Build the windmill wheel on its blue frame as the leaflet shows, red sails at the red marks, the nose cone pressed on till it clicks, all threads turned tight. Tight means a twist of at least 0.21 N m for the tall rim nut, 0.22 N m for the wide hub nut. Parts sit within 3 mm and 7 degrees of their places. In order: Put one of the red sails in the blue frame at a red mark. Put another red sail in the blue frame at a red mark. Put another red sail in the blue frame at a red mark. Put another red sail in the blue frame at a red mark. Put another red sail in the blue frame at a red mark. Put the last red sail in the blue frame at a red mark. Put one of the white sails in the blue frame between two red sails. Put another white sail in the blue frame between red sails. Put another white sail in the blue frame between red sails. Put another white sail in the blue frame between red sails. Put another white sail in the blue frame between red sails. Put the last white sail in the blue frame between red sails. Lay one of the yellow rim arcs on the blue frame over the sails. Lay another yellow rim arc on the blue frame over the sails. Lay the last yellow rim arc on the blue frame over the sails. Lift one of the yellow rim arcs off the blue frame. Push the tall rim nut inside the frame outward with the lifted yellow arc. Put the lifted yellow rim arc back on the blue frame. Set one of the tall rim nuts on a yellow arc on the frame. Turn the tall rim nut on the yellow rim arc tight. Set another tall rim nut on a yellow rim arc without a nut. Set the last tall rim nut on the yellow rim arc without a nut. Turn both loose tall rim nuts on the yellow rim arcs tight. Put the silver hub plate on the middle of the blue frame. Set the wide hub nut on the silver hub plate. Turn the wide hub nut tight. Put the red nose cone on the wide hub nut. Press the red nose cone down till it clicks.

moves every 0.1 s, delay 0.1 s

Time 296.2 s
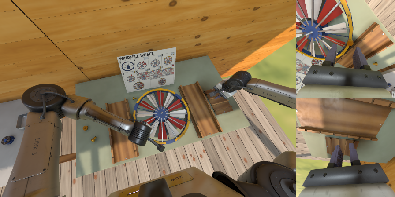C569 R612655314499600500444500583022e653572254 L495650255506600502430506429046e418580276 E485569

L486500502498492506500e498485502
L490499502498494504500e499488501
L494500501
hold
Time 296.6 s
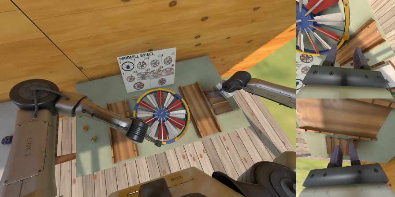C569 R612655314499600500444500583022e653572254 L491650255500600500436500423046e417575276 E485569

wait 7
L500500500500500500497
hold
L500499500500499500497
L500498500500499500497
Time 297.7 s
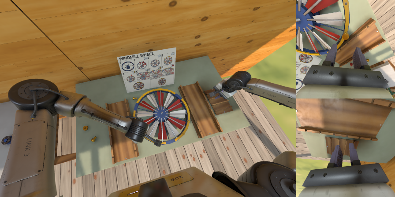C569 R612655314499600500444500583022e653572254 L491650255500600500436500423046e417575276 E485569

L500504500500499500500
L500515501500498500500e499515498
L500528500e494539491
L500540500500498500500e490557483
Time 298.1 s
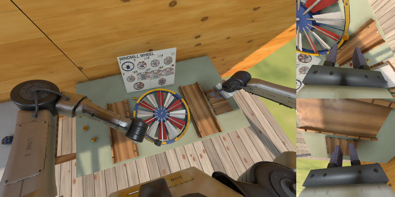C569 R612655314499600500444500583022e653572254 L491653255500600500438500422043e416582275 E485569

L499538499e492549483
L500525500e496531488
L500514501501500500500e496522490
L500515501e497521490
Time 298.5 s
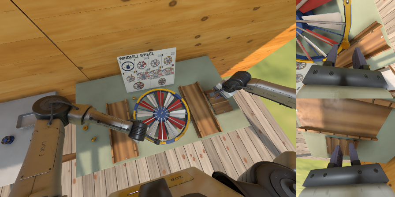C569 R612655314499600500444500583022e653572254 L491666255500600500439500421043e413597269 E485569

L499519500
L500520500
L500517500
L500512500
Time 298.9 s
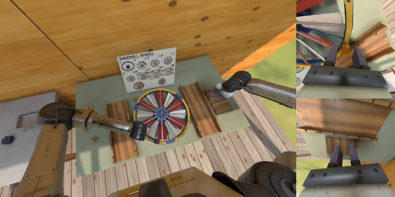C569 R612655314499600500444500583022e653572254 L491673255500600500439500421043e413604266 E485569

L500507500
hold
hold
hold
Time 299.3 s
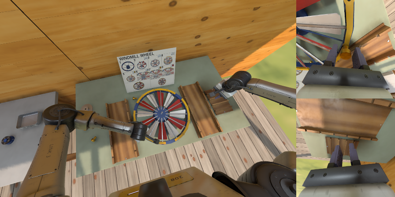C569 R612655314499600500444500583022e653572254 L491676255500600500439500421043e413605266 E485569

L500500500500500500460
L500500500500500500460
L500500500500500500460
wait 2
L500500500500500500465
hold
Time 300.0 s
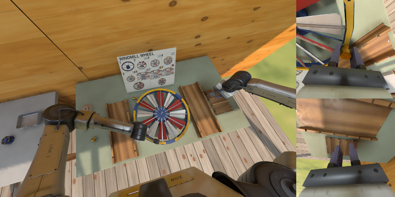C569 R612655314499600500444500583022e653572254 L491676255500600500439500421027e413605266 E485569

hold
L500500500500513500500
L501500500500536500500e510481514
L501500500500554500500
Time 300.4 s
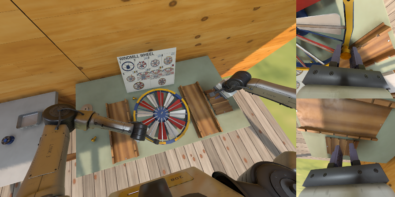C569 R612655314499600500444500583022e653572254 L491676255500600500429500429027e415602268 E485569

L501500499500561500500e519468521
L501500499500561500500
L501500499500561500500e524468518
L501500499500561500500e526467517
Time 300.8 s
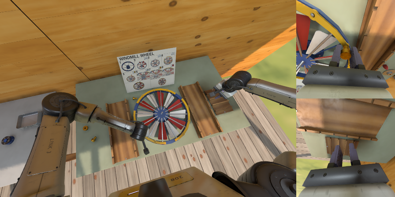C569 R612655314499600500444500583022e653572254 L491676255500600500400500495027e421592274 E485569

L501500499500562500500
L501499498500562499500e531468513
L500499498500561499500
L500499499500561500500
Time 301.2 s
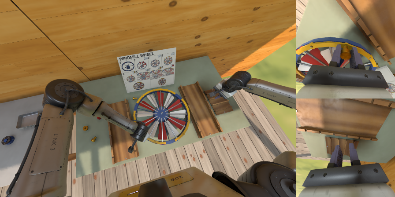C569 R612655314499600500444500583022e653572254 L491676255500600500440500580027e435576281 E485569

L500499499500560500500e516485504
L500499499500559500500e506495501
L500499499500558500500e499500500
L500499499500558500500e499500500
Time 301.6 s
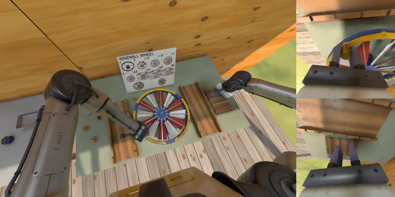C569 R612655314499600500444500583022e653572254 L491676255500600500520500598027e440572282 E485569

L500499499500558500500e499500500
L500499500500558500500e498500500
L500499500500558500500e497503499
L500499500500558500500e499500500
